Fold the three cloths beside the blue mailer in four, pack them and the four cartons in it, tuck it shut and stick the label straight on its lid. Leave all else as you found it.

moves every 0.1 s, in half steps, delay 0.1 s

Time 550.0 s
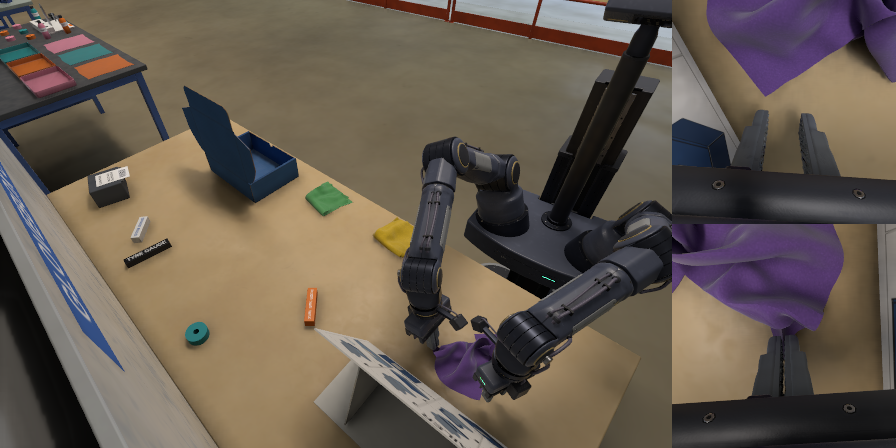C545 R546713356519597485430503429002e560636438 L571708326499600500593501537026e641642363

L482514514500510500500
L480514515500510500500
L482514514500512500500
L487510511500510500500
L492506509
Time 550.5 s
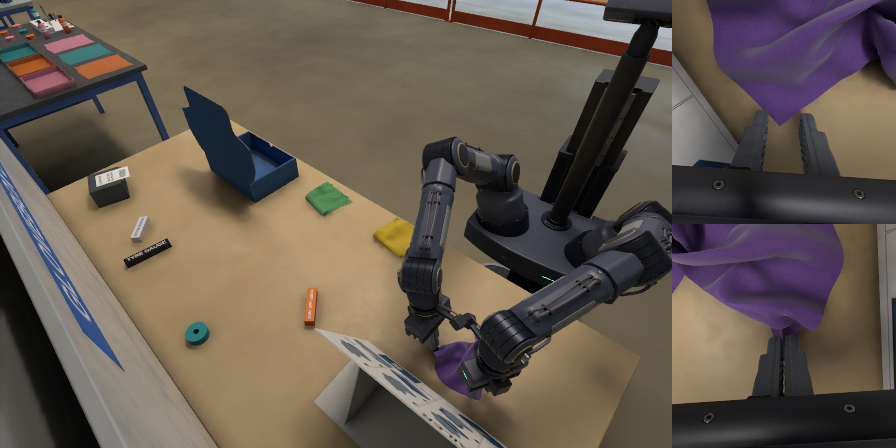C545 R546713356519597485430503429002e560636438 L566712330500600500596500528026e636647365

L496502506501502502500
hold
L503500501500500500500
hold
L503498501
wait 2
L504498499
hold
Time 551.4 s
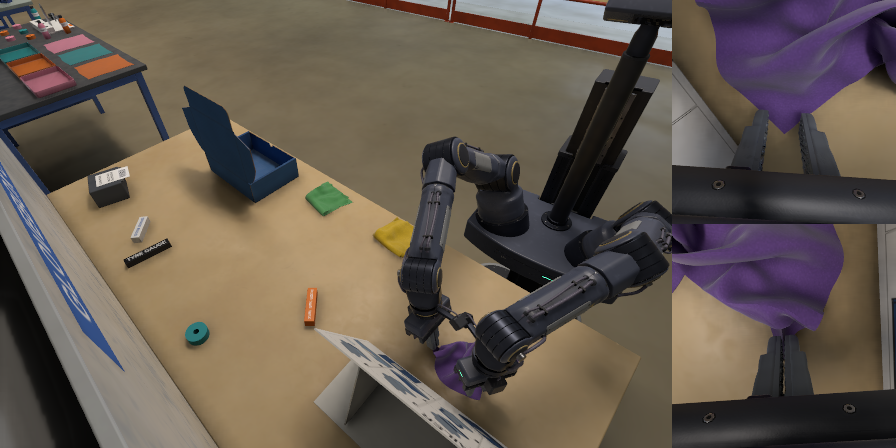C545 R546713356519597485430503429002e560636438 L565713330500600500597500526026e635648365

L503498501
hold
hold
L503502503
L503504503
L503506503
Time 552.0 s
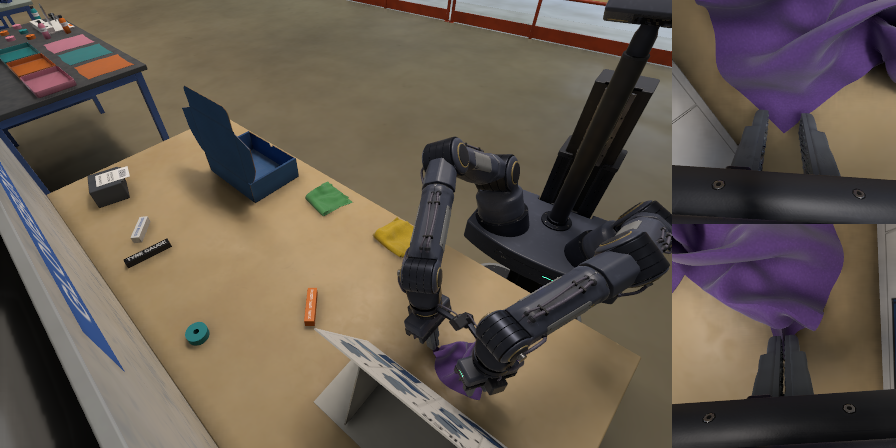C545 R546713356519597485430503429002e560636438 L565714330500600500597500526026e635647365

L503508503
L503508503500498500500
L503508503
L501504504
hold
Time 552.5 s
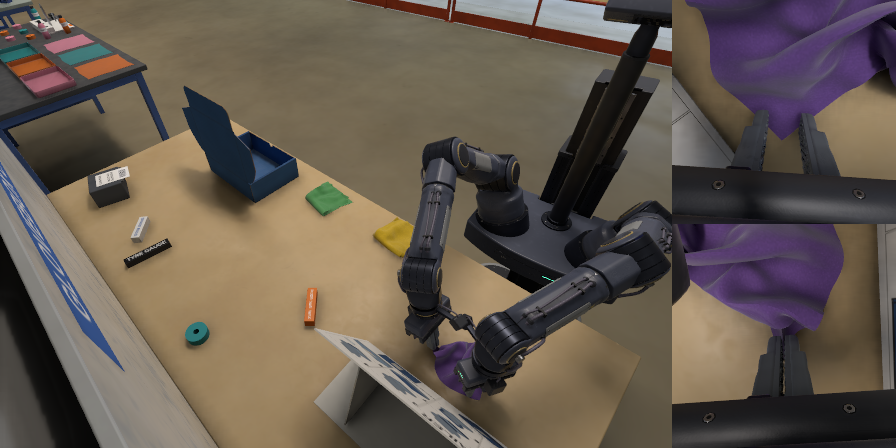C545 R546713356519597485430503429002e560636438 L565716331500600500596500527026e636648365

hold
hold
L503502501
L503506501497500499500
L503510501
L503508501
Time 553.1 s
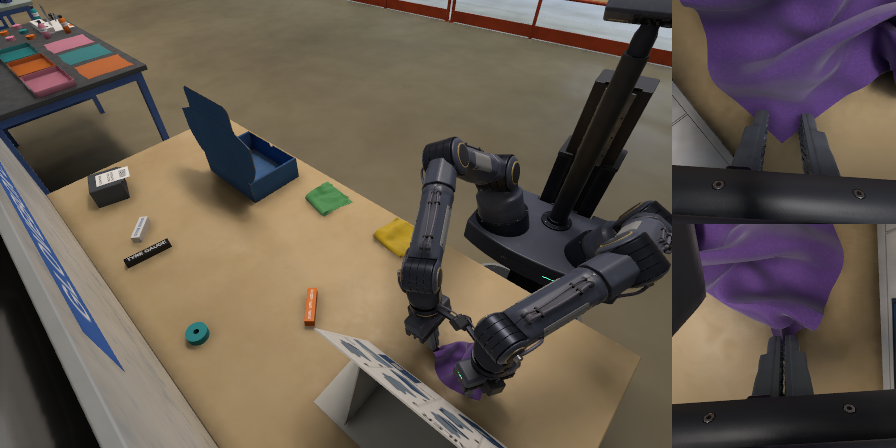C545 R546713356519597485430503429002e560636438 L565717331500600499596500527026e635648365

L503508501
hold
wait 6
L503508501502500499496
hold
L504508501499500498500
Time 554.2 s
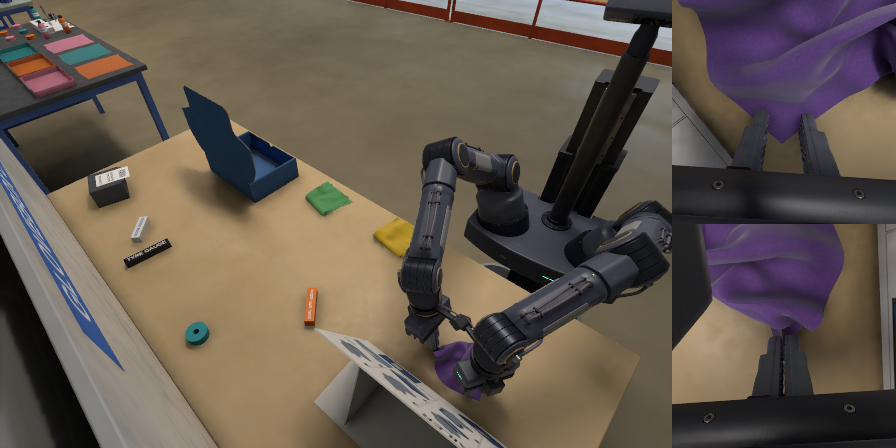C545 R546713356519597485430503429002e560636437 L565717331500600500596500527026e635648365

hold
L503508501499502498496
hold
hold
hold
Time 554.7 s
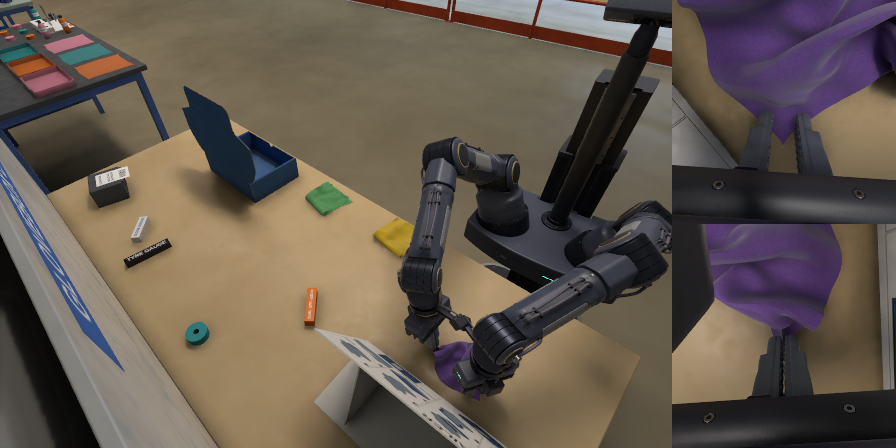C545 R546713356519597485430503429002e560636437 L565717331501600499597500526019e635648365

hold
L505506503
L505506503502500499496
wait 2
L503508501499500498500
hold
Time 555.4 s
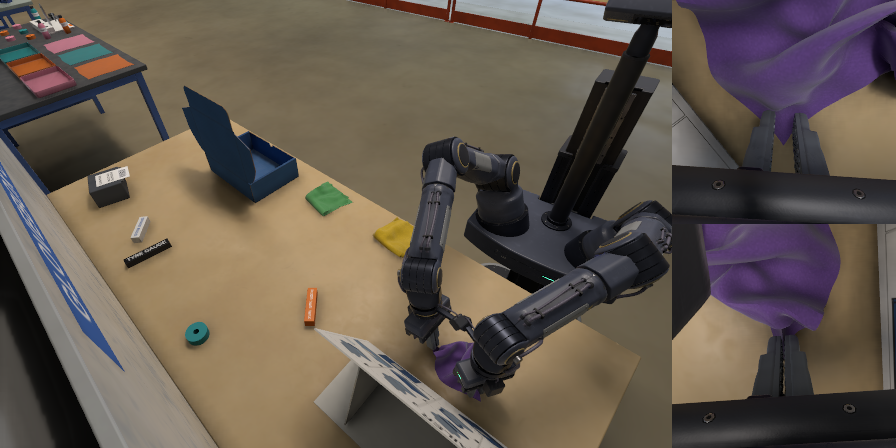C545 R546713356519597485430503429002e560636437 L565717331500600500596500526015e635648365

hold
hold
hold
L503506501500500500497
hold
hold
hold
L503508501
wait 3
L505506503501500497497
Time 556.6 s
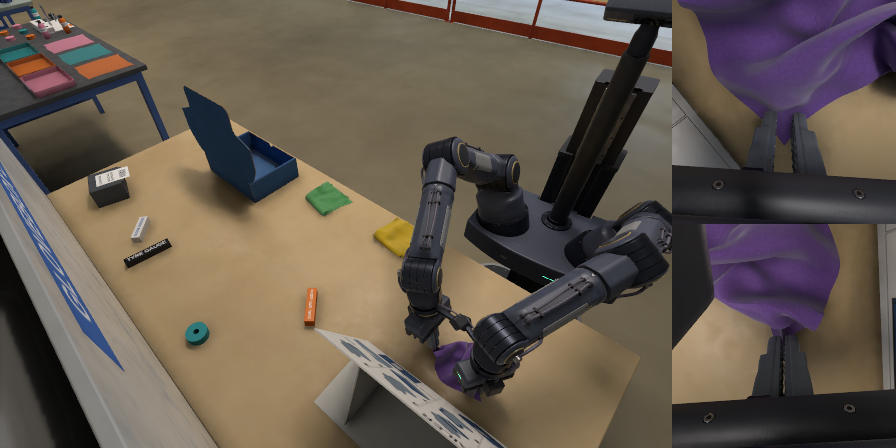C545 R546713356519597485430503429002e560636437 L565717331500600500596500526012e635648365

hold
L503508501500500500503
hold
L503508501499500498497
hold
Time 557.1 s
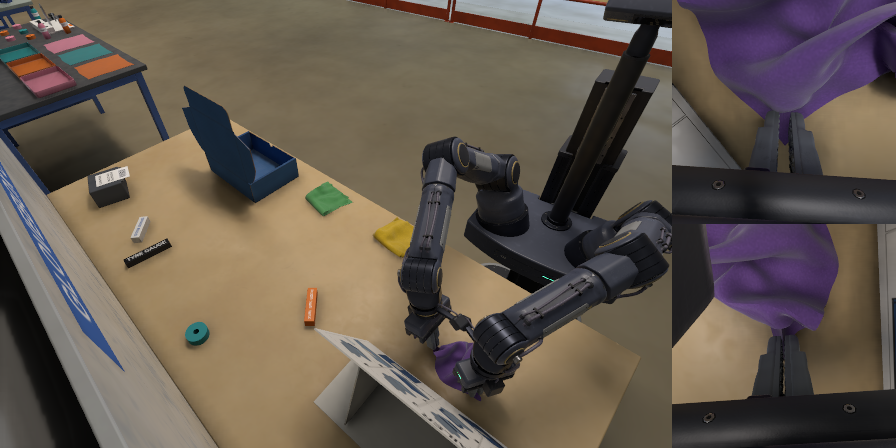C545 R546713356519597485430503429002e560636437 L565717331500600500596500526008e635648365

L503506503500500500497
hold
L504508501502500499508
hold
L503508501499500498500
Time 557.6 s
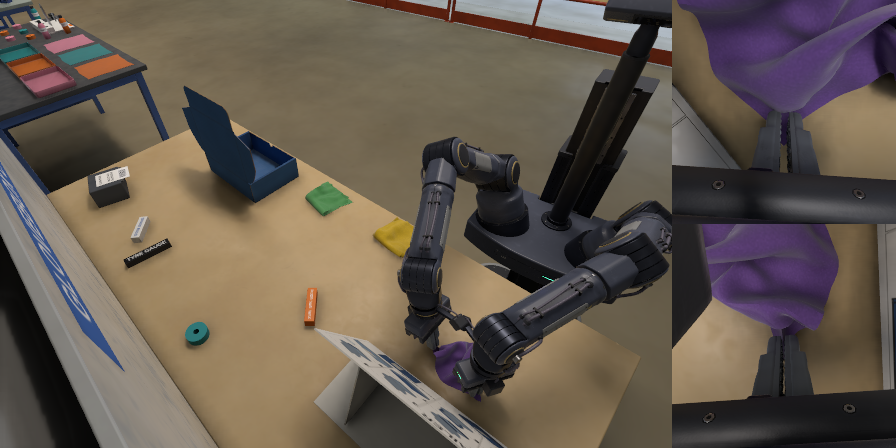C545 R546713356519597485430503429002e560636437 L565717331500600500596500527008e635648365

hold
hold
L503506501
L503506501500500500497
hold
hold
